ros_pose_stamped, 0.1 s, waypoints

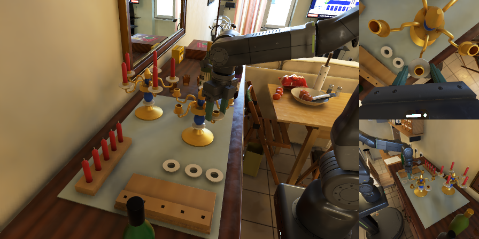R 432 -131 179, 2 -3 -100, -60 -80 1, 57. Base. Camera 408 521 563, 18 -82 -54, -97 -25 4
pose: {position: {x: 0.4323, y: -0.1307, z: 0.1791}, orientation: {x: 0.949, y: -0.314, z: 0.016, w: 0.012}}
gripper: {position: 0.0569}
base: {forward: 0.0000, left: 0.0000, turn_left: 0.000}

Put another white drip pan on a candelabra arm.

pose: {position: {x: 0.4325, y: -0.1304, z: 0.1796}, orientation: {x: 0.949, y: -0.314, z: 0.016, w: 0.012}}
gripper: {position: 0.0689}
base: {forward: -0.0001, left: -0.0003, turn_left: 0.000}
